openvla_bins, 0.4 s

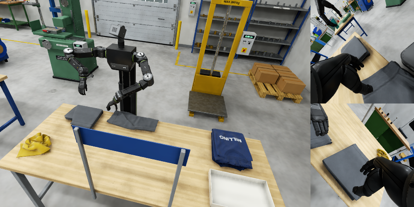R -663 -108 1665, -6 70 72, -5 71 -70, 44, tips 13 11 104, 18 67 105, 3 67 105, -11 68 102, -23 69 92. L -400 54 1660, 0 82 57, 98 12 -17, 54, tips 12 -6 105, 18 -72 105, 3 -73 105, -11 -73 102, -23 -75 91. Base. Camera 1155, 7 -81 -58

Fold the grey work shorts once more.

128 128 128 128 128 128 138 128 128 128 128 128 128 128 128 128 128 128 128 128 128 128 119 151 149 128 127 129 179 128 128 128 128 128 128 128 128 128 128 128 128 128 128 128 128 128 128
